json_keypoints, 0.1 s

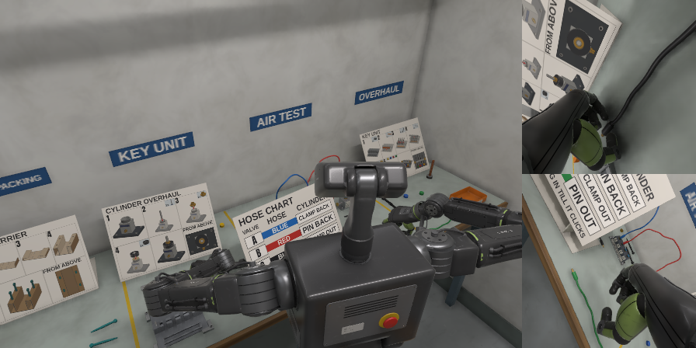R 388 -378 166, 18 -18 -97, 73 68 1, 12, tips 17 27 106, 17 66 108, 7 43 74, -10 40 66, -21 39 60. L 478 380 -1, -13 45 -88, -96 -28 0, 12, tips 17 -28 106, 17 -66 107, 6 -43 74, -10 -40 66, -21 -39 60. Base. Camera -476 291 1055, 84 -16 -52, -21 -98 -5
{"right": {"points": [365.7, -356.4, 281.7, 375.9, -389.0, 165.5, 399.6, -366.9, 165.9], "thumb": [16.9, 27.3, 106.2], "index": [17.3, 66.2, 108.0], "middle": [6.7, 43.2, 73.8], "ring": [-9.7, 40.0, 66.1], "little": [-21.3, 39.4, 59.5]}, "left": {"points": [494.3, 326.0, 104.6, 463.2, 376.1, -1.1, 493.8, 384.9, -1.2], "thumb": [17.2, -27.8, 106.3], "index": [17.4, -66.0, 107.2], "middle": [6.5, -43.4, 74.4], "ring": [-10.3, -40.1, 66.2], "little": [-21.3, -38.7, 59.8]}, "base": [0.0, 0.0, 0.000]}

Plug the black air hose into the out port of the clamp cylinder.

{"right": {"points": [365.8, -356.7, 281.6, 375.8, -389.4, 165.4, 399.8, -367.0, 165.8], "index": [17.2, 66.1, 108.1], "middle": [6.7, 43.3, 73.9], "ring": [-9.7, 39.9, 65.6], "little": [-21.2, 38.9, 59.9]}, "left": {"points": [493.3, 328.0, 101.7, 461.8, 378.1, -3.9, 492.6, 387.0, -4.1], "thumb": [17.4, -28.3, 106.5], "index": [17.1, -66.4, 107.8], "middle": [6.4, -43.4, 74.6], "ring": [-10.4, -40.0, 66.2], "little": [-20.9, -38.7, 59.8]}}
